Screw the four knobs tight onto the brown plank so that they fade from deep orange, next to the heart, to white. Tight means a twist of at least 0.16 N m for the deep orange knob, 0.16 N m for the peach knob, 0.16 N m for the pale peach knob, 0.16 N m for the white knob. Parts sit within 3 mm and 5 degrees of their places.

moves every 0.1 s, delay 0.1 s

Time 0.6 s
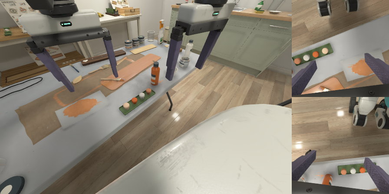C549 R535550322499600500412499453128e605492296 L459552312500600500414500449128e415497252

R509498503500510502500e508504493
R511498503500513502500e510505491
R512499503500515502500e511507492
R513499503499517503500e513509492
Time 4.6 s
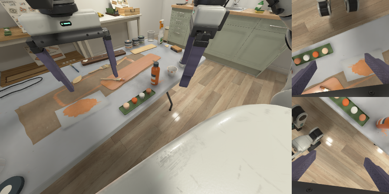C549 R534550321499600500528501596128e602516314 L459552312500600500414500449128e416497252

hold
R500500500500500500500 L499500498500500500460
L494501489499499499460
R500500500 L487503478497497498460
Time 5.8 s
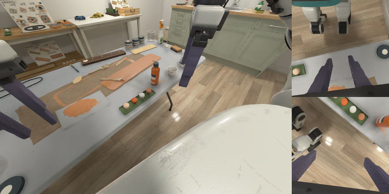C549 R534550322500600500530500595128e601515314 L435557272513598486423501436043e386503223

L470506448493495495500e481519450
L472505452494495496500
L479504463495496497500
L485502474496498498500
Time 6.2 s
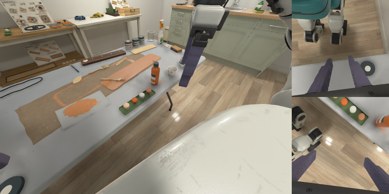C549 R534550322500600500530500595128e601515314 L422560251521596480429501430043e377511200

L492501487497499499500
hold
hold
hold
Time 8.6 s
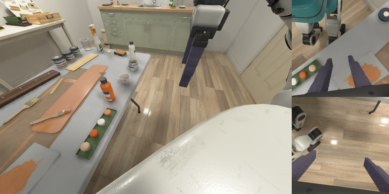C549 R534550321500600500530500595128e599515316 L420560246523595477430500429043e377515190

B517499425
B518499424
B518499425
B517499429
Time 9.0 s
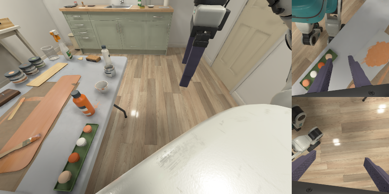C549 R534550321500600500530500595128e599516316 L420560246523594477430500429043e377514190

B515499434
B513499441
B512499450
B509499461
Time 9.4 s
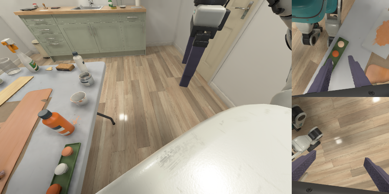C549 R534550321500600500530500595128e600516315 L420560246523594477430500429043e376514191

R499500500 B506500473
B503500485
R498500500 L499500499
R499500500
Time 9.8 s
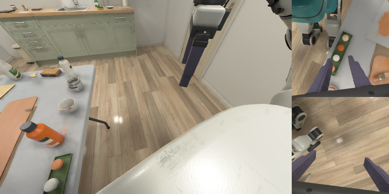C549 R534550321500600500530500595128e601516314 L420560246523594477430500429043e376514194

hold
hold
hold
L502509497498500498500
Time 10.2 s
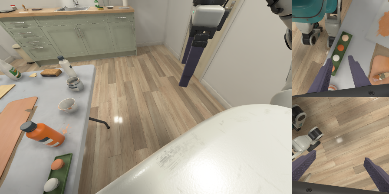C549 R534550321500600500530500595128e601515314 L420560246523595477430500429043e376515194

L505521494496500496500
L508534491494500494500
L511542489493499492500
L512545488492499492500
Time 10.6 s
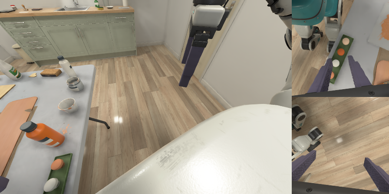C549 R534550321500600500530500595128e601515314 L422571243529591470430500429043e375519194

L511543488492500492500e497516500
L508533490494500494500
L506522493497499496500
L503511497499500498500
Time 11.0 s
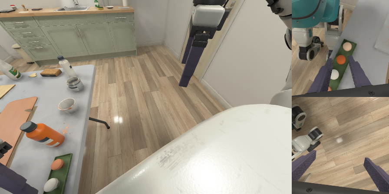C549 R534550321500600500530500595128e601515314 L426588238539584461430499429043e374526194

hold
hold
L500500500
L500501500
L502508498
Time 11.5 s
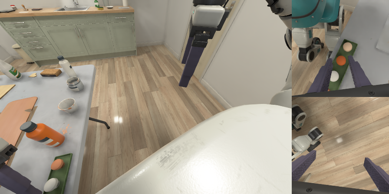C549 R534550321500600500530500595128e601515314 L427589238540583461430500429043e373528194

L504517496
L505523495
L505525495
L505523496
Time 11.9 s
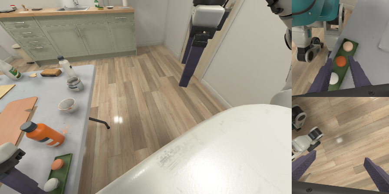C549 R534550321500600500530500595128e601515314 L428596236540583461430500429043e373530194

L504519496
L502511498
hold
L500500500
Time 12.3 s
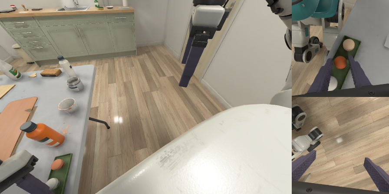C549 R534550321500600500530500595128e601515314 L430604234540583461430500429043e373533194

hold
L500499500500499500460
L500500500500499500460
L500500500500500500460
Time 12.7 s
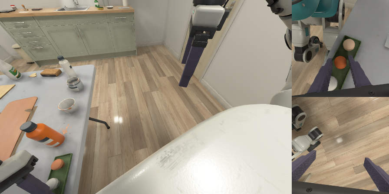C549 R534550321500600500530500595128e601515314 L430604234540583461430500428042e373533194

L500500500500500500468
L500498500
L500488500500497500500e501493496
L500476501500493500500
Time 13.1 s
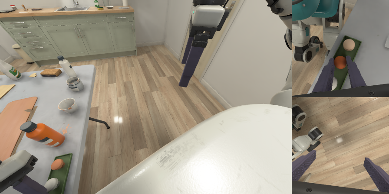C549 R534550321500600500530500595128e601515314 L430603234540583461431500428031e373533193

L501467502500486500500
L502464503500477500500
L499465504500464500500
L493467505500454499500
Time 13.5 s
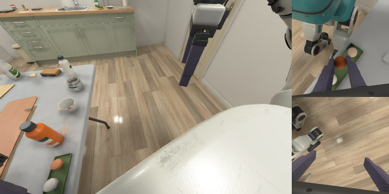C549 R534549321500600500530500595128e601515314 L430588236549584475454500411031e374529184

L478475505500449499500
L462484503499447499500
L448493501499447499500
L438499499500448500500e537523452
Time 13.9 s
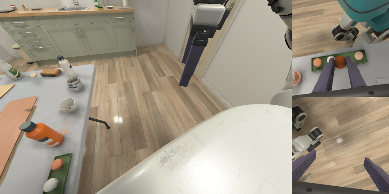C549 R534549321500600500530500595128e601515314 L418578237554583517530500405031e383536156

L433501497500449501500e535521462
L432501496500449501500e531516471
L430502495499449501500e525509478
L429501494499449501500e519504484
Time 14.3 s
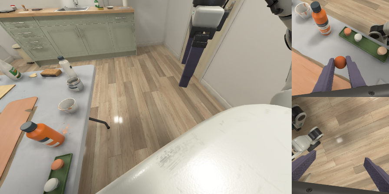C549 R534550321500600500530500595128e601515314 L389579236527583550588499453031e398545138

L429501492499449501500e513501489
L429501491500448501500e505498496
L429500489500448501500e497493501
L430500488499449502500e486489510
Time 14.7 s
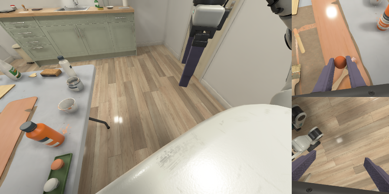C549 R534550321500600500530500595128e601515315 L358579232485583554596499529031e404545133

L431500487499449502500e478487517
L432501486499448502500e470486526
L433501485500448501500
L435500485499449501500
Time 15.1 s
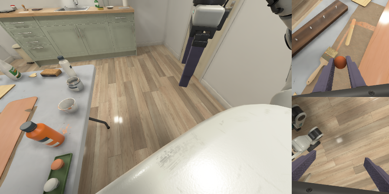C549 R534550321500600500530500595128e601515315 L328580226452583527548499588031e396540140

L438500485499450502500
L441500486499452502500
L449500488499457501500
L458500490499463501500e479489560
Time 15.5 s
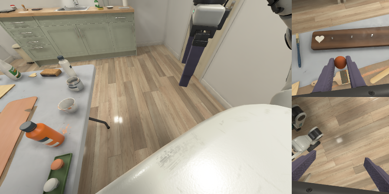C549 R534550321500600500530500595128e601515314 L302580218447584487476499597031e381534161

L469500493498472502500e486489552
L478499496498481502500
L488499500499490501500
hold
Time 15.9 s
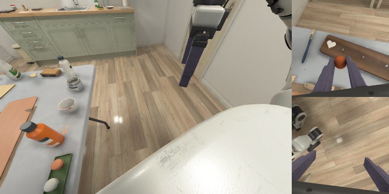C549 R534550321500600500530500595128e601515314 L290580214455583467441500581031e374531183

hold
hold
hold
L494505497
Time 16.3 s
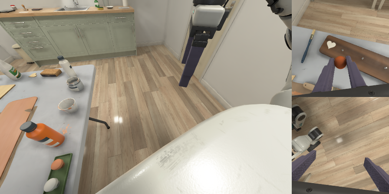C549 R534550321500600500530500595128e601515314 L289580215455583467440500580031e374530186

L487511493
L481517489
L476521488
L474522486
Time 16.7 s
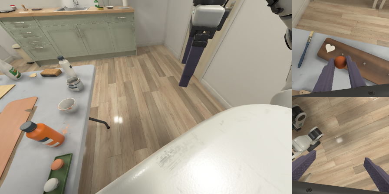C549 R534550321500600500530500595128e601515314 L283586211456583466440501580031e373532188

L476521488
L484519492
L491516496
L496509498
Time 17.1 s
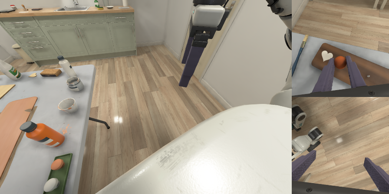C549 R534550321500600500530500595128e601515314 L275595207455583466440500580031e373535198

hold
hold
L500501501
L500502501
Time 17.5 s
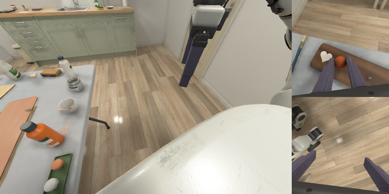C549 R534550321500600500530500595128e601515314 L274596206455583467441500580031e373537199

L501503501
L501503501
L500503500
L500504500
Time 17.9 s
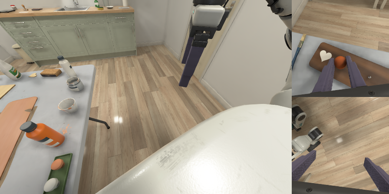C549 R534550321500600500530500595128e601515314 L274597207455583466441500580031e373537199

L500505500
L500506501
hold
hold
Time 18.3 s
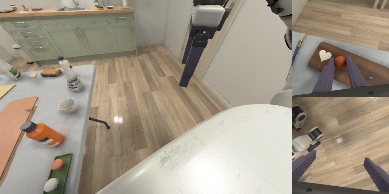C549 R534550321500600500530500595128e601515314 L274599207455583467441500580031e373538199

hold
L500502500500500500512
hold
hold
hold
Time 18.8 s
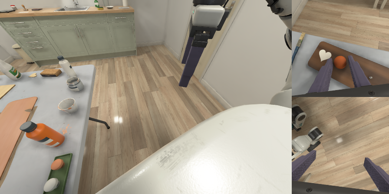C549 R534550321500600500530500595128e601515314 L274600207455583467441500580043e373538199

L500493500500502500500
L500481501500504500500
L502473501500508500500
L508472503500514500500
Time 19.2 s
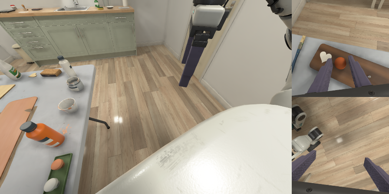C549 R534550321500600500530500595128e601515314 L274594207453583469444500583043e373536197

L513473504500518500500
L520480506500522500500
L528491508500527500500
L534498509500530501500
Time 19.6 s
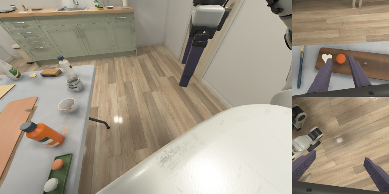C549 R534550321500600500530500595128e601515314 L281584209446582483471500596043e375533176

L541500511500534501500
L552500515500541500500
L560500516501548500500e539512446
L565500517501551500500e540514453
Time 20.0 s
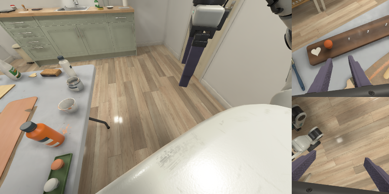C549 R534550321500600500530500595128e601515314 L301584215443581515527501596043e386536151

L567500517501551500500e536512464
L568499516502551500500e530511474
L569499514502551499500e522514484
L570499513502551499500e513513492
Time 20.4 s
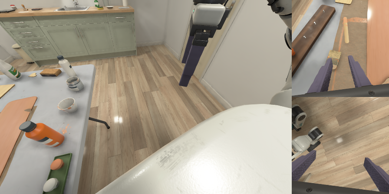C549 R534549321500600500530500595128e601515315 L330583221468580551585501552043e402541134

L571499513502552499500e503508499
L571499510502552499500e495504504
L571498508502552498500e488501509
L571499506502552498500e483498513
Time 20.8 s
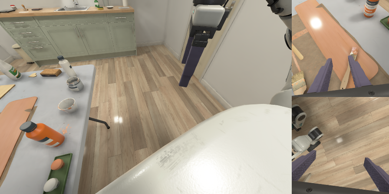C549 R534550321500600500530500595128e601515314 L361583225512579560598501478043e405546132

L571499505501552498500e479494516
L570498503501551497500e474491522
L568498501501551497500
L566498500500551497500
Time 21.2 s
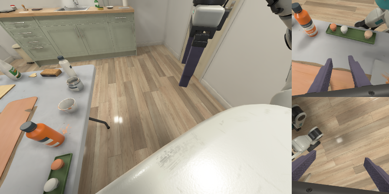C549 R534550321500600500530500595128e601515314 L391583227553577536556501417043e397544139

L565499499500551497500
L563498499500551497500
L556501499499548498500
L543508498499543498500
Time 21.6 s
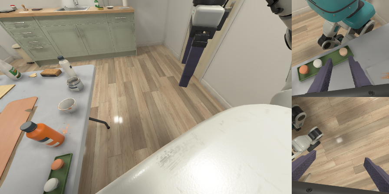C549 R534550321500600500530500595128e601515315 L419582226565575488482500402043e383536156

L528514498500535498500e482487554
L512517498500525499500e489492538
L502515499500515500500e495496524
hold
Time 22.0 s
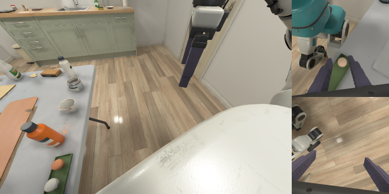C549 R534551321500600500530500595128e601516314 L429589225553574458439499421043e374531180

L500502500501501500500
L500500500
hold
L501503500
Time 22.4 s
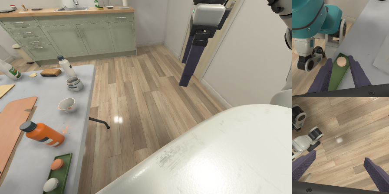C549 R534549321500600500530500595128e601515315 L429589225551575457436500423043e374530182

L503510497
L505518495
L507524494
L507525494
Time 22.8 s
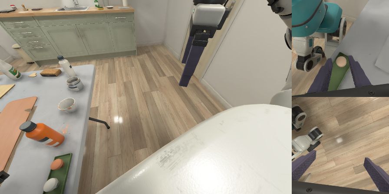C549 R534550321500600500530500595128e601515315 L431595224552574458437500423043e374531182

L506521494
L505515496
L502508498
hold
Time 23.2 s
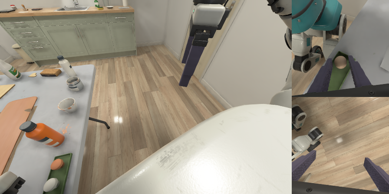C549 R534550321500600500530500595128e601515315 L433603222552574457437500423043e374534182

hold
L500500500500500500460
L500500500500500500460
L500500500500500500460
hold
L500500500500500500490
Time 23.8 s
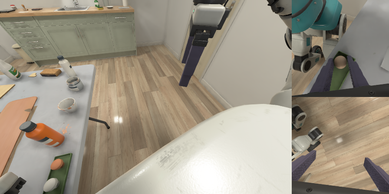C549 R534550321500600500530500595128e601515314 L433603221552574458437500423031e374534182

L500499500500500500490
L500499500500500500490
L500490500500498500500
L501477501500495500500
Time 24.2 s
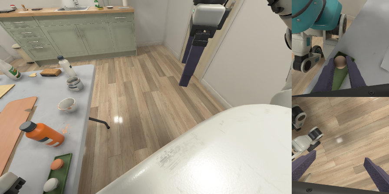C549 R534550321500600500530500595128e601515314 L433602221552574458437500422031e374534181

L502467502500489500500
L501463503500481499500
L494462507500468499500
L484463511499456499500
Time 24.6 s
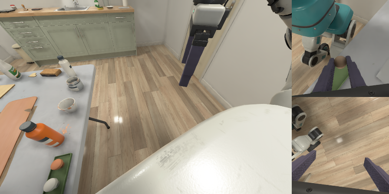C549 R534550321500600500530500595128e601515314 L433588223560575471456500410031e376533171

L466473515499452499500
L449487517500453499500
L438496518500456499500e526515467
L434500517499459500500e518512480
